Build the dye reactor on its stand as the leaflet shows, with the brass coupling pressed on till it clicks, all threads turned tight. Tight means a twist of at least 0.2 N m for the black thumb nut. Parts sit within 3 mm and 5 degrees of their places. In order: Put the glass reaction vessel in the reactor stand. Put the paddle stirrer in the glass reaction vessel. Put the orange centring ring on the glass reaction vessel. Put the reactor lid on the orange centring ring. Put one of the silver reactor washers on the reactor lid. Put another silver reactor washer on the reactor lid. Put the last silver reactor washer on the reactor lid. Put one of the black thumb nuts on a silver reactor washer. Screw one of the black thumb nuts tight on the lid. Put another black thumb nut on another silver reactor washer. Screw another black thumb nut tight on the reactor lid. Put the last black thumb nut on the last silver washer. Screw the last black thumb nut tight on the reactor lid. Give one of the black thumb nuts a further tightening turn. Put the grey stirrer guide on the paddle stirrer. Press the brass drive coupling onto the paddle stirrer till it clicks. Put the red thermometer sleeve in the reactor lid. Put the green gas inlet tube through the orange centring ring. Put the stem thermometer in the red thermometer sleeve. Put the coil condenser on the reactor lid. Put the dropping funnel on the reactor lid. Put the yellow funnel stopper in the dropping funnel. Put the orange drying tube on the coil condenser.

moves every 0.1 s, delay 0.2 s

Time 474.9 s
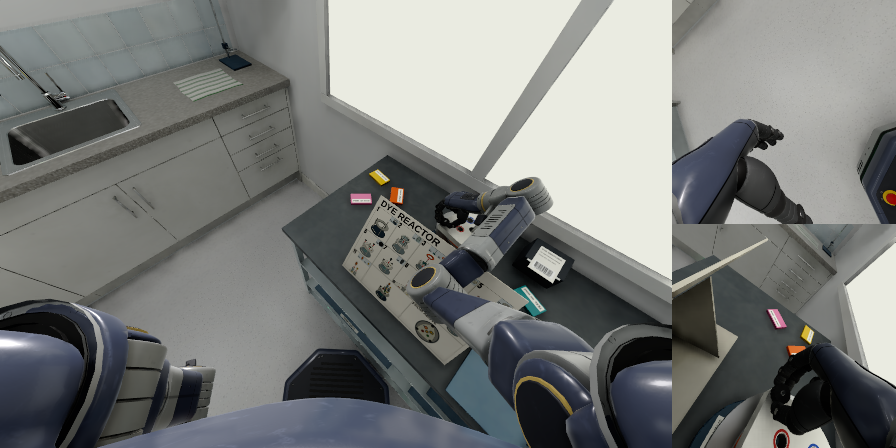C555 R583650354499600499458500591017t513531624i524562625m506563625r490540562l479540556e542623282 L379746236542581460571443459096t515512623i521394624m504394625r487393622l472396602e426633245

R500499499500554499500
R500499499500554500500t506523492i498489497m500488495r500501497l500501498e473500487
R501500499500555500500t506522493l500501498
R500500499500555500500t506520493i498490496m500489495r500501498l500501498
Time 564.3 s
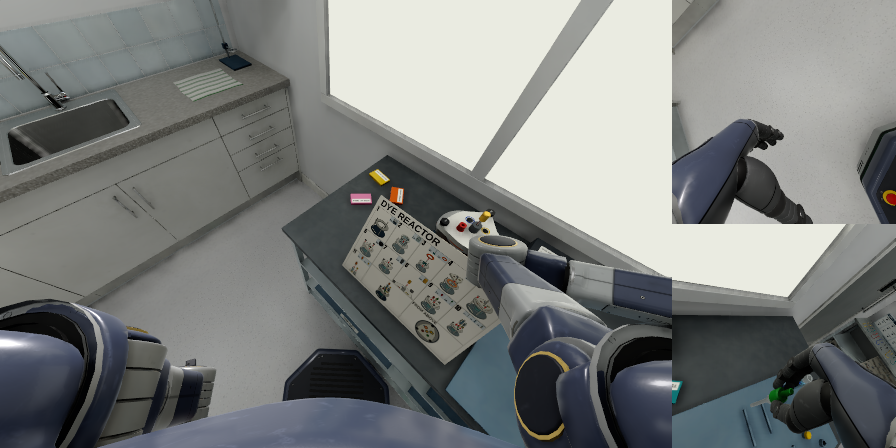C555 R652619265500600500599500489011t515532624i523558625m506558625r490543556l478542551e568605299 L379746237542581460571443459096t515512623i521394624m504394625r487393622l472396602e426633246

R474495546501495501500e464499507
R474495546500495501500
R473495545500495500500
R471495544501495500500
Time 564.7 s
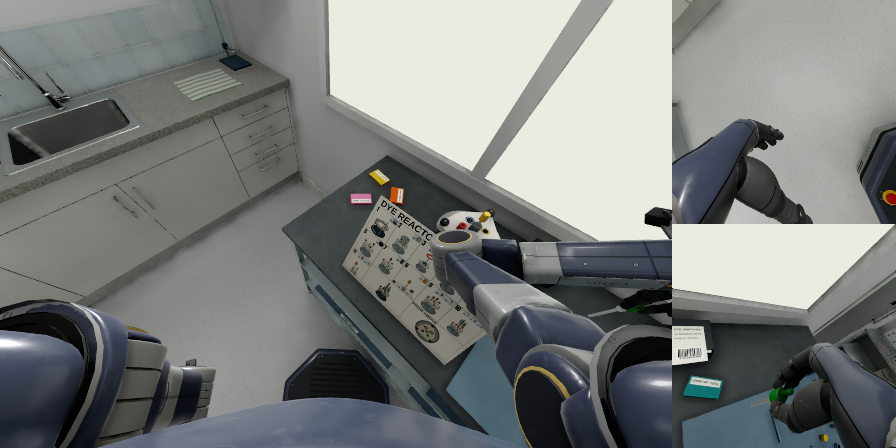C555 R641617286500600501600500497011t515532624i523558625m506558625r490543556l478542551e552606301 L379746237542581460571443459096t515512623i521394624m504394625r487393622l472396602e426633245

R469495543501495501500
R469495543500495501500
R469495543500495500500
R469495543501495500500e474495498
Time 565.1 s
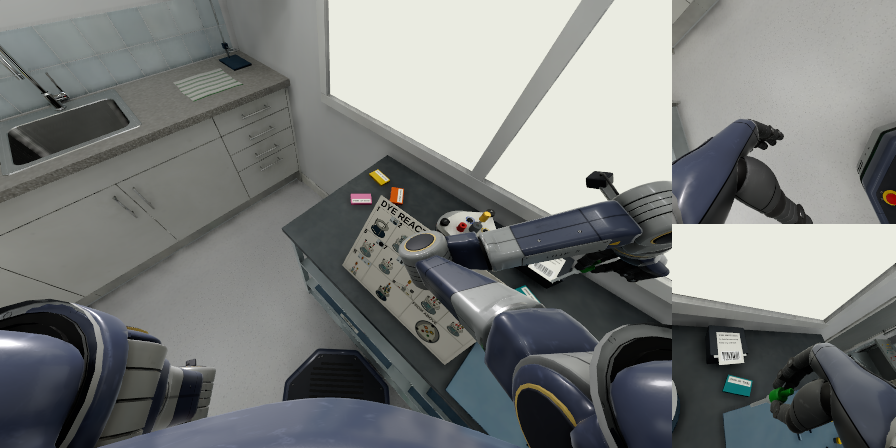C555 R628615306500600501600500504011t515532624i523558625m506558625r490543556l478542551e539607300 L379746237542581460571443459096t515512623i521394624m504394625r487393622l472396602e427633245

R469495542501495501500
R469495542500495501500t501513496i499493498m500493497
R469502541500495501500t502515496
R471510539500494501500t502516495i499492497m500492496
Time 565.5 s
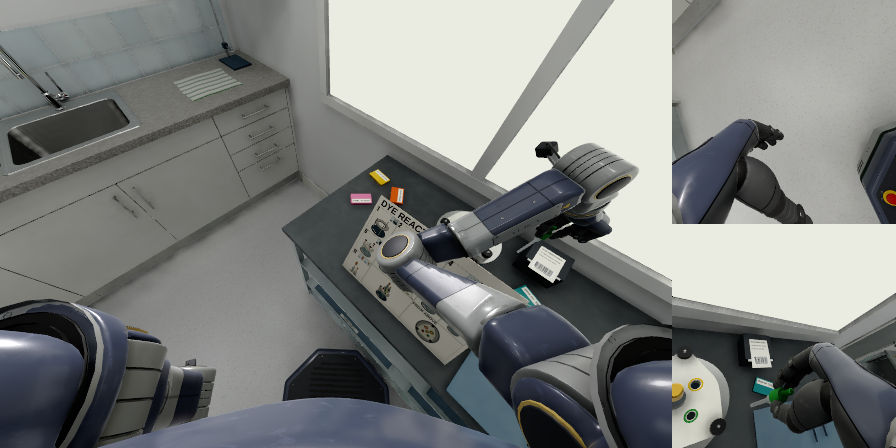C555 R614612325499600501599501511011t515532624i524558625m506558625r490543556l478542551e529605299 L379746236542581460571443459096t515512623i521394624m504394625r487393622l472396602e427633245

R479523529501494500500
R487532517501495500500i498492497
R495529507500496500500
R500520501t501511497i498495498m499494497
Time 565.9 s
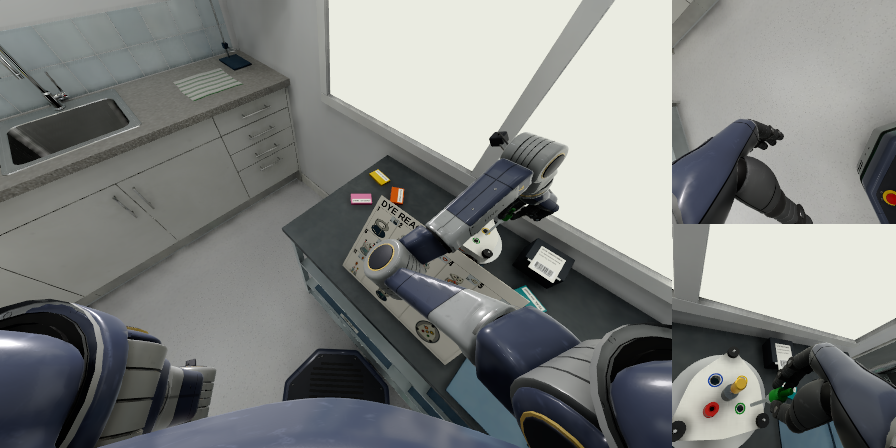C556 R604622338499600501598501520011t515531624i524558625m506558625r490543556l478542551e524609293 L379746236542581460571443459096t515512623i521394624m504394625r487393622l472396602e427633245

R501510499501499501500
hold
hold
Rm500495498
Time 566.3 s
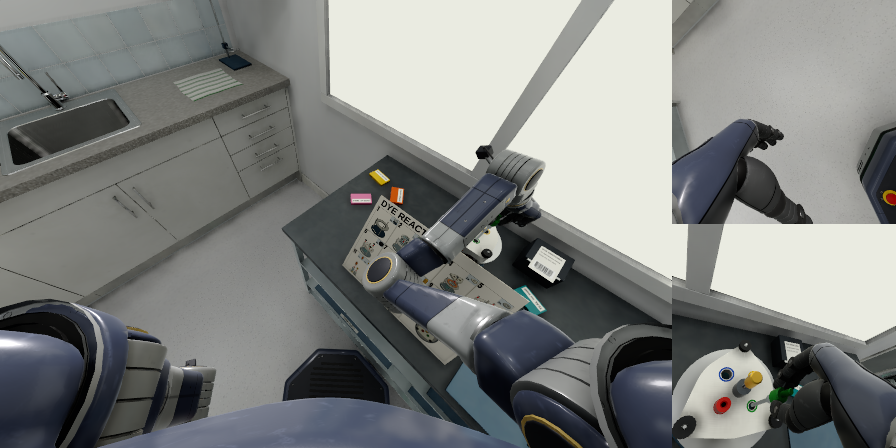C555 R604627339498600502598501522012t515531624i523558625m506558624r490543556l478542551e524611290 L379746236542581460571443459096t515512623i521394624m504394625r487393622l472396602e427633245

hold
R501500498
R501500497
hold
R501499499
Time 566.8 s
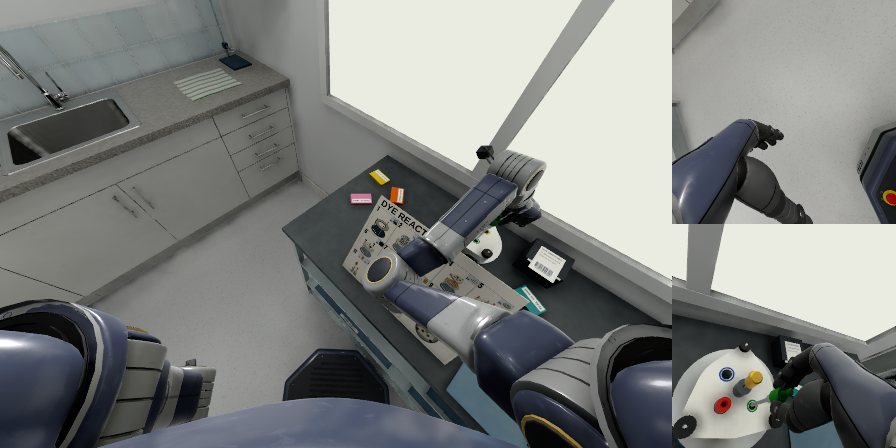C555 R604627339498600502598501522012t515531624i523559625m506558625r490543556l478542551e524612290 L379746236542581460571443459096t515512623i521394624m504394625r487393622l472396602e427633245

hold
hold
R501501499
R501503500499500501500
R501505500e499497502
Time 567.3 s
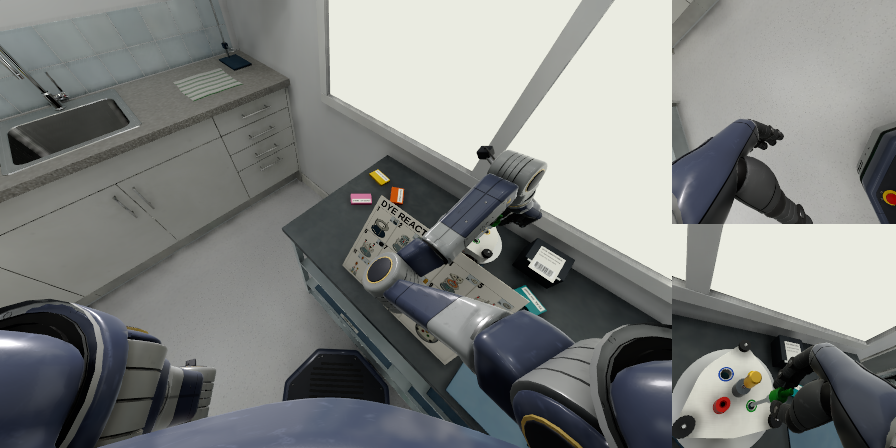C555 R604627339498600502598501522012t515531624i523559625m506558625r490543556l478542551e524612290 L379746236542581460571443459096t515512623i521394624m504394625r487393622l472396602e427633245

R501507499500500501500
R500513499
R500520498
R501523499
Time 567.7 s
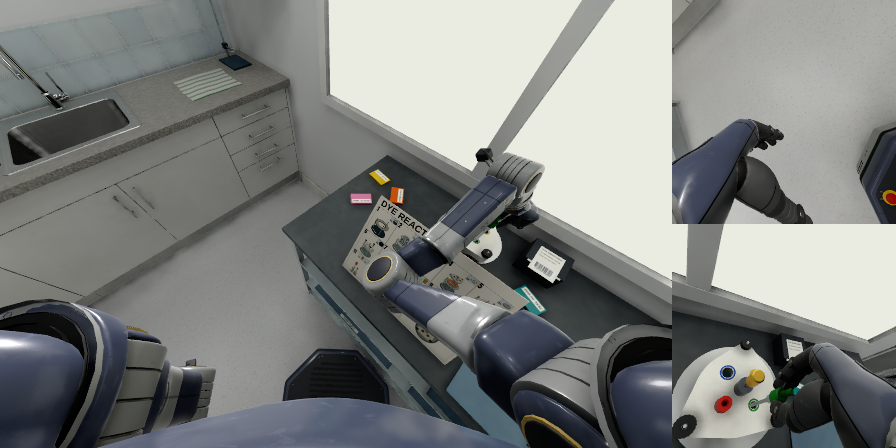C556 R604631339497600501598503522012t515531624i523559625m506558625r490543556l478542551e524612289 L379746236542581460571443459096t515512623i521394624m504394625r487393622l472396602e427633245

R501525499t500511497m500494497
R501526499
R500526499
R500522499
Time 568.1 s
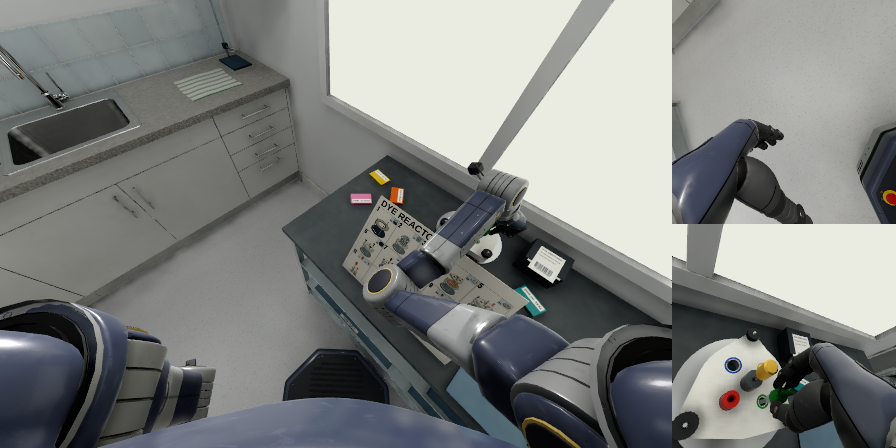C555 R604642339497600501598503522012t515531624i523558625m506558624r490543556l478542551e524617284 L379746236542581460571443459096t515512623i521394624m504394625r487393622l472396602e427633245

R501517499
R501509499
R500503499
R500500499
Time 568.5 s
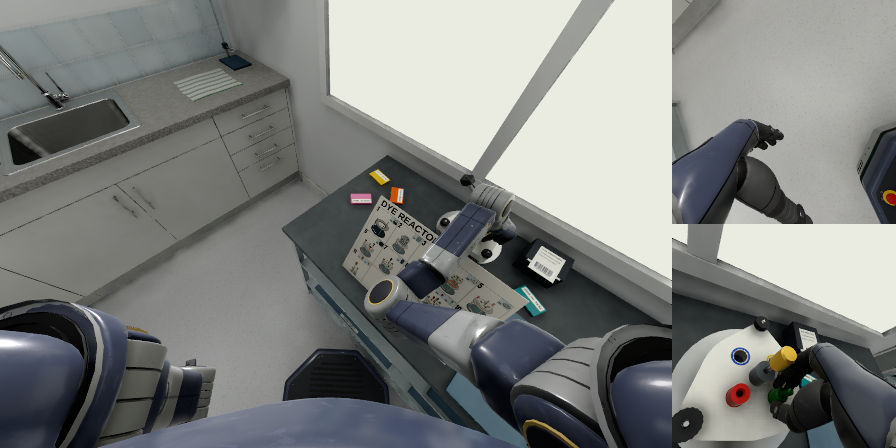C555 R604650339497600501598503522012t515531624i523558625m506558624r490543556l478542551e525619281 L379746237542581460571443459096t515512623i521394624m504394625r487393622l472396602e427633245

hold
Rt500508498i500496499m500496498
Rt500503500i500499500m500499500
Rt500499500i500501500m500501500
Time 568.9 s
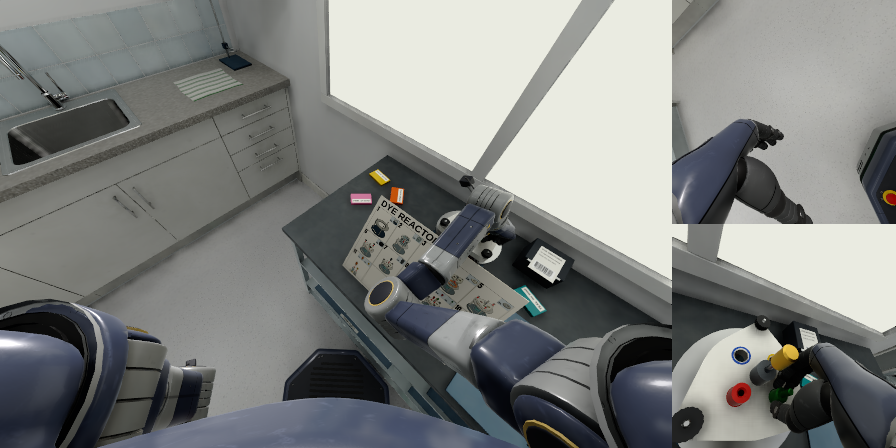C555 R604650339497600501598503522012t515531624i523558625m506558624r490543556l478542551e525620281 L379746237542581460571443459096t515512623i521394624m504394625r487393622l472396602e427633245

Rt500498500i499502500m500502500
Rt500497500i500503500m500503500
Rt500496500i500504500m500504500
Ri500504500m500504500
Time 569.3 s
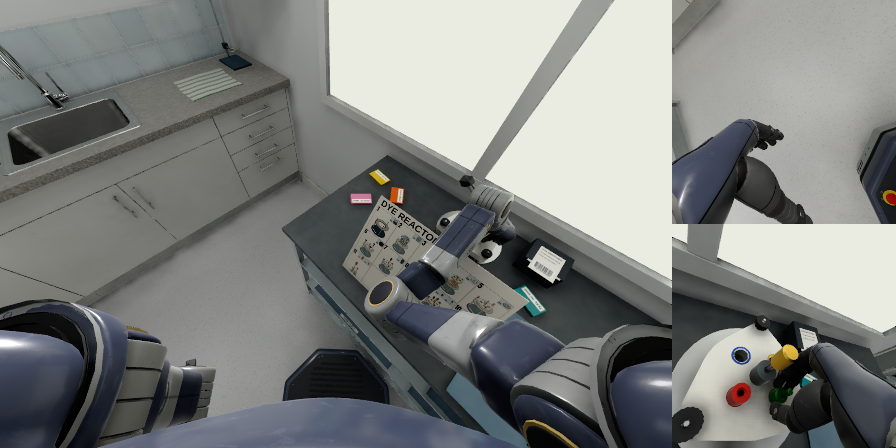C555 R604650339497600501598503522017t514529625i523561625m506560625r490543556l478542551e525620281 L379746237542581460571443459096t515512623i521394624m504394625r487393622l472396602e427633245

Rt500499500i500504500m500504500r500499502l500499501
Rm500503500r500498506l501498505
Rt501501500m500503501r500498504l501498504
Ri500501500r500498507l501498504
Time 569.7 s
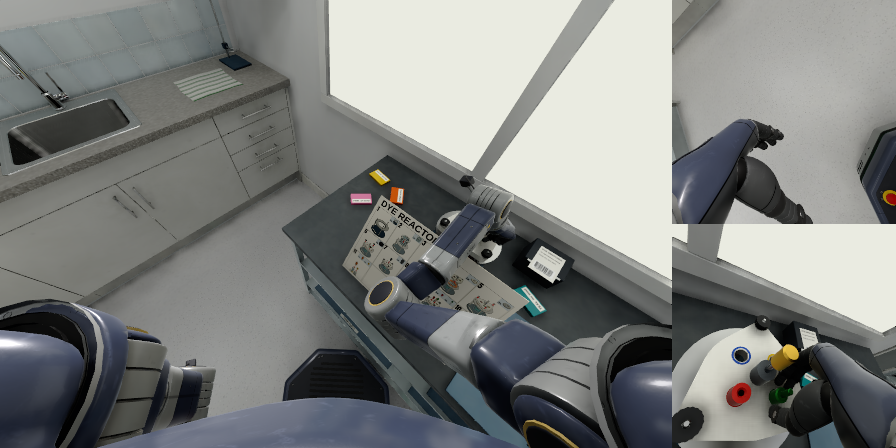C555 R604650339497600501598503522024t514526625i523565625m506565625r490542558l478541552e525620281 L379746237542581460571443459096t515512623i521394624m504394625r487393622l472396602e427633245

Rr500499505l500499505
R501497499
R501489498r500500502
R502479495500501500500e497492510
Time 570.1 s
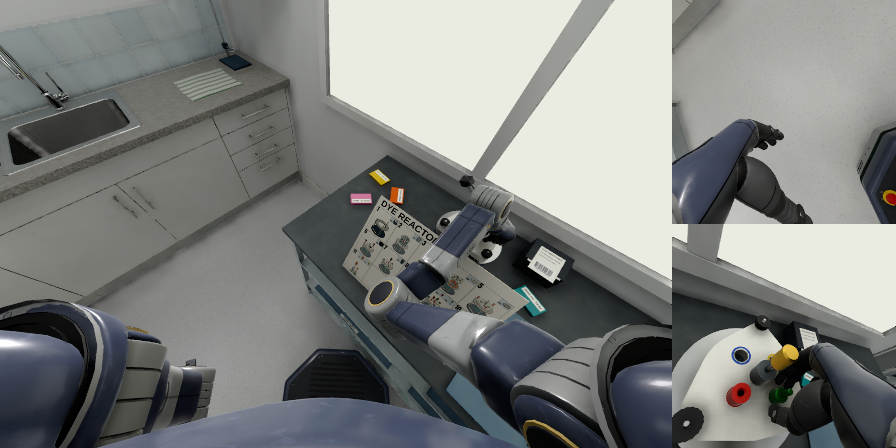C555 R604649339497600501598503522025t515527625i523566625m506567626r490540565l478539559e525619281 L379746237542581460571443459096t515512623i521394624m504394625r487393622l472396602e427633245

R508470486500503500500r500500501e498490513
R515467476500506500500e501491513
R522475464500509500500
R527486456500511500500
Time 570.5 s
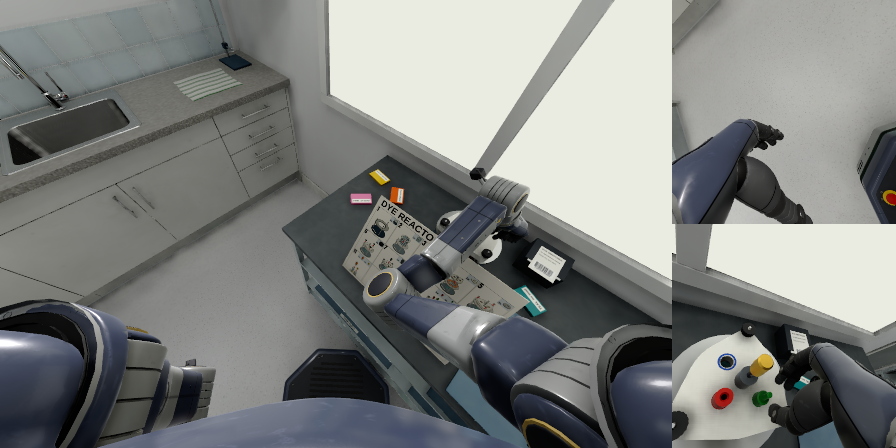C556 R607638334497600501599503517025t515527625i523566625m506567626r490540566l478539559e525616285 L379746236542581460571443459096t515512623i521394624m504394625r487393622l472396602e427633245

R529493452499511500500
R529494451499511500500
R529494451500512500500
R528494452500511499500e516498508
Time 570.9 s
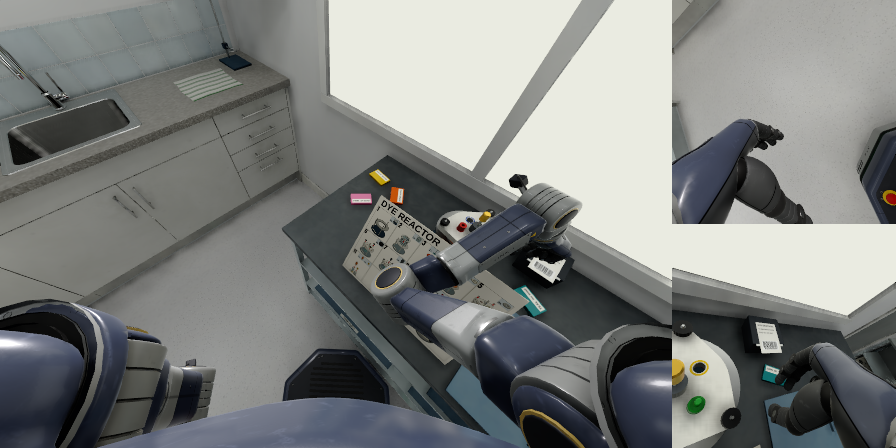C555 R619633314497600501600503500025t515527625i523566625m506567626r490540566l478539559e530617287 L379746237542581460571443459096t515512623i521394624m504394625r487393622l472396602e427633245

R528492452499510499500
R527490452499509499500
R527489452500508500500
R527488452500507500500
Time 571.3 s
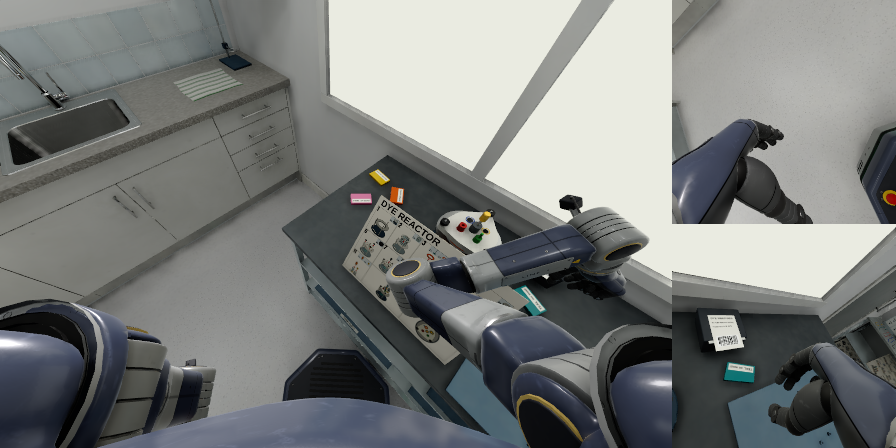C555 R631630293498600501599502485025t515527625i523566625m506567626r490540566l478539559e539616291 L379746237542581460571443459096t515512623i521394624m504394625r487393622l472396602e427633245

R526487452500506499500
R525486452500505499500
R524484452499504499500
R524483452499504499500e545484505
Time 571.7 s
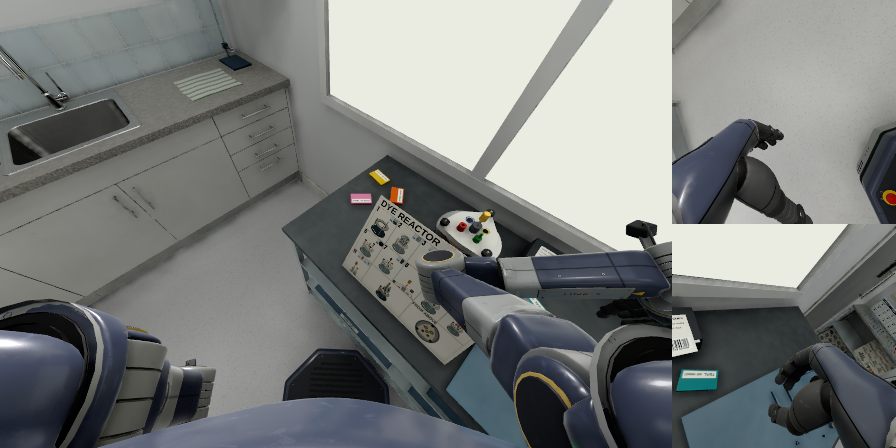C555 R643623269499600501597502475025t515527625i523566625m506567626r490540566l478539559e555612295 L379746237542581460571443459096t515512623i521394624m504394625r487393622l472396602e427633245

R524484452500503500500
R524485452500503500500
R525488451500503499500
R525492451500503499500
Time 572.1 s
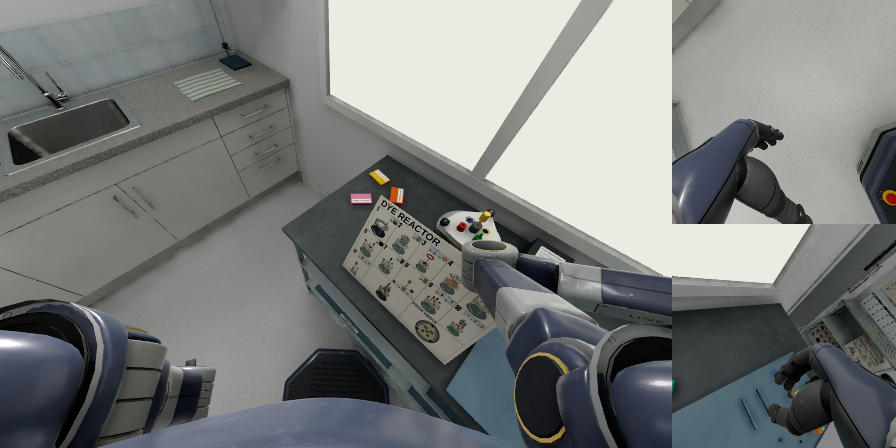C555 R652617251498600501596502471025t515527625i523566625m506567626r490540566l478539559e576605295 L379746237542581460571443459096t515512623i521394624m504394625r487393622l472396602e426633245

R525496451499503499500
R526500451499503499500
R526504451500503499500e534488475
R525508451500504499500
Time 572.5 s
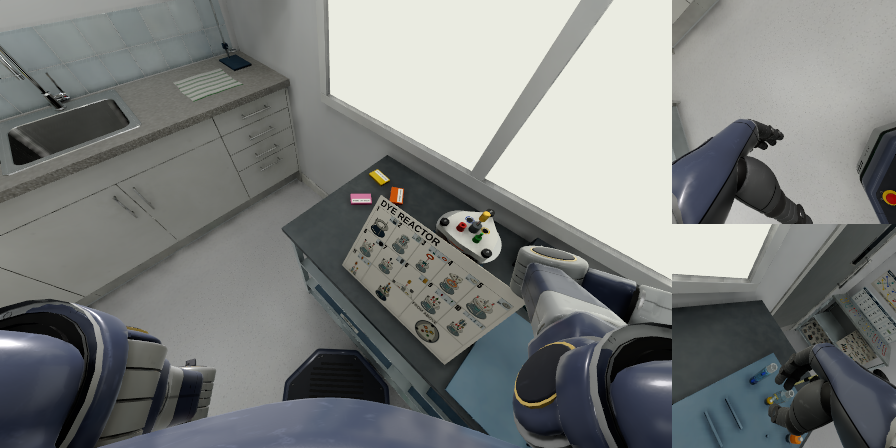C555 R664615230499600500594501467025t515527625i523566625m506567626r490540566l478539559e594600286 L379746237542581460571443459096t515512623i521394624m504394625r487393622l472396602e426633246

R525512452499504499500
R525516453499504499500
R526518455500504499500
R525520456500504499500
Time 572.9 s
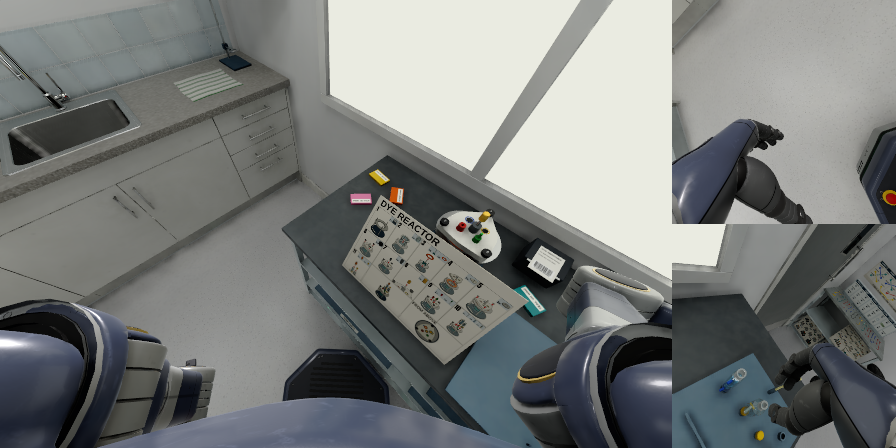C555 R675620209499600500592501462025t515527625i523566625m506567626r490540566l478539559e607596273 L378746237542581460571443459096t515512623i521394624m504394625r487393622l472396602e426633246

R524523457499504499500
R523527459499504499500e512496466
R520534465e508499469
R517541472500502498500
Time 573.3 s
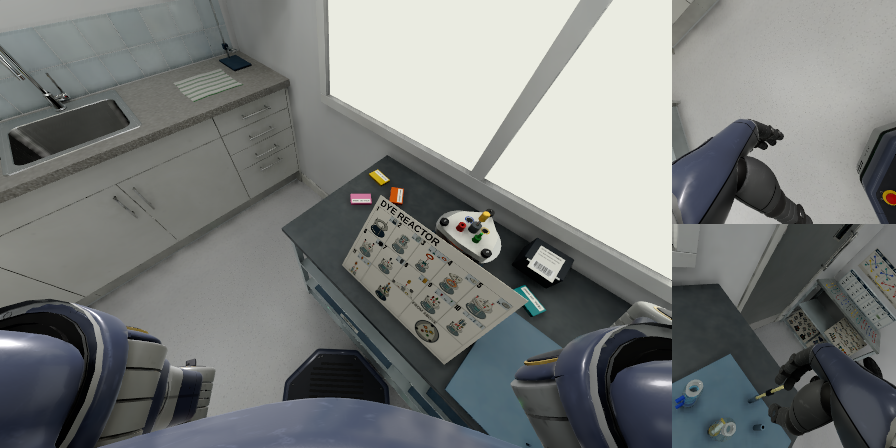C555 R685631190499600500590501457025t515527625i523566625m506567626r490540566l478539559e613594257 L378746237542581460571443459096t515512623i521394624m504394625r487393622l472396602e426633246

R511544481500502499500
R506542490499502499500
R502533497
R500523500
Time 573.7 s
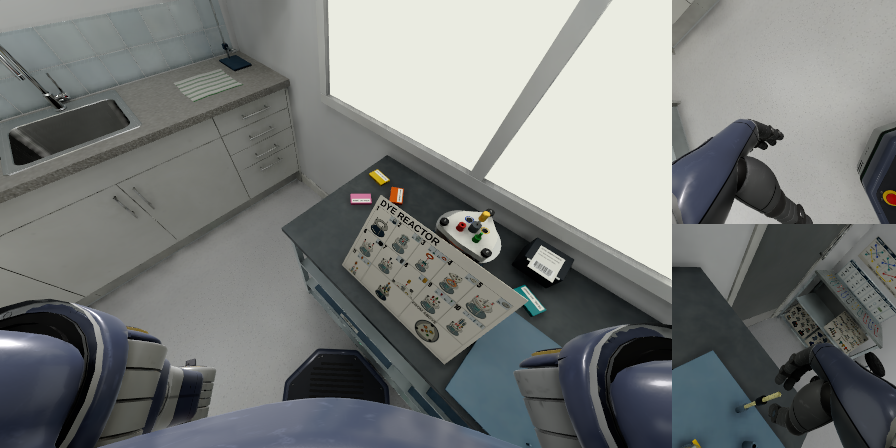C555 R691648180499600500589500454025t515527625i523566625m506567626r490540566l478539559e613597246 L378746237542581460571443459096t515512623i521394624m504394625r487393622l472396602e426633246

R499511501
R499503501
hold
hold
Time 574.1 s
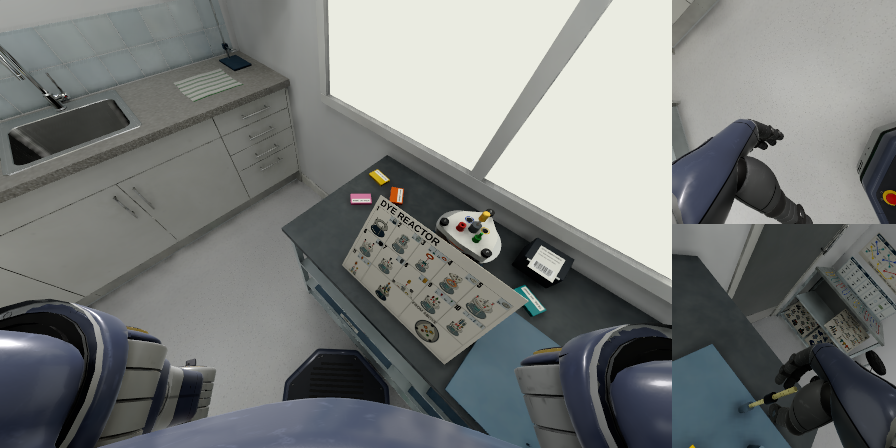C555 R691655180500600499589500454025t515527625i523566625m506567626r490540566l478539559e612599245 L378746237542581460571443459096t515512623i521394624m504394625r487393622l472396602e426633246

hold
hold
R499499501
R498499501
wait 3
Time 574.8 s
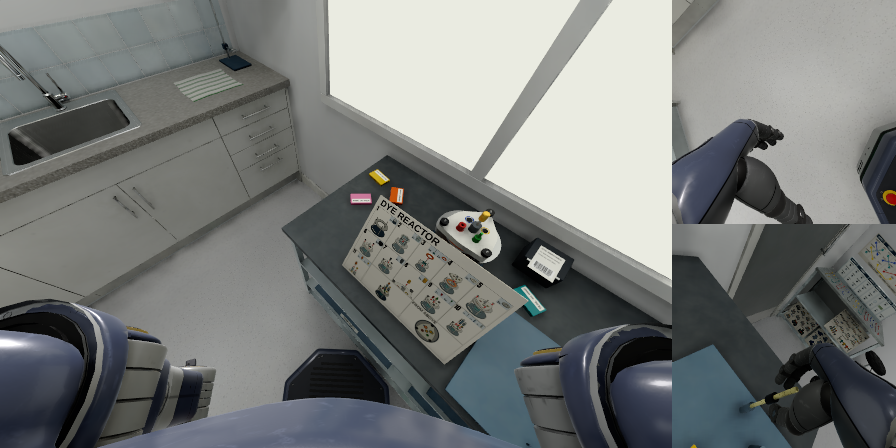C555 R691654181500600499589499454025t515527625i523566625m506567626r490540566l478539559e612599245 L378746237542581460571443459096t515512623i521394624m504394625r487393622l472396602e426633246

R499505500t500501500i500499500m500499500
R500511500
R500513500501500500500
R499511500
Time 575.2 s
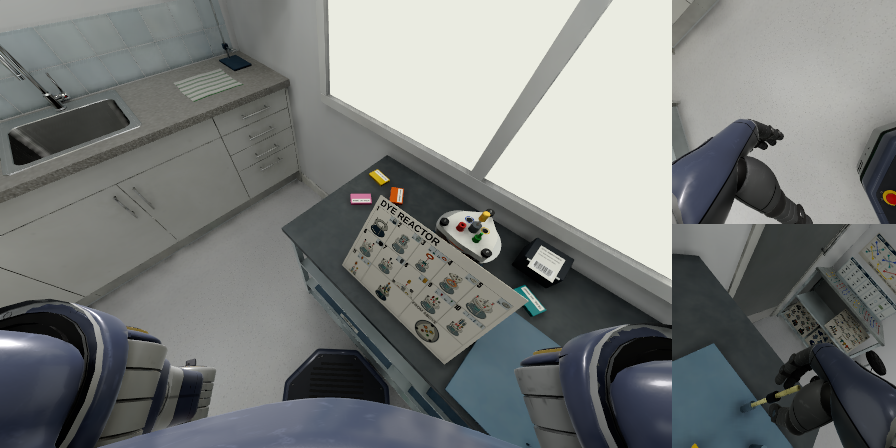C555 R691657181500600499589500454024t515527625i523566625m506566626r490540566l478539559e612600245 L378746237542581460571443459096t515512623i521394624m504394625r487393622l472396602e426633246

hold
R499501500
hold
hold
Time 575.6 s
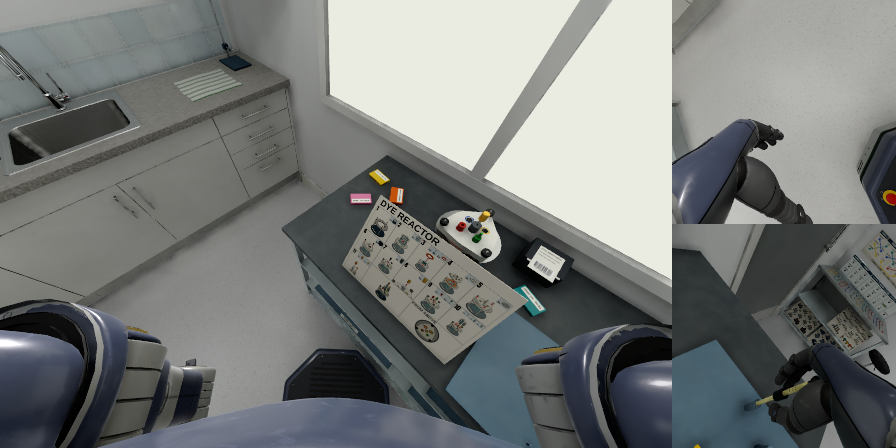C555 R691660181500600500589500454023t515528625i523565625m506566626r490540566l478539559e611601244 L378746237542581460571443459096t515512623i521394624m504394625r487393622l472396602e426633246

Rt500505500i500496500m500495500
hold
Rt500505500i500496500m500494500
Rt500505500i500496500m500494500
Rt500505500i500496500
Ri500495500
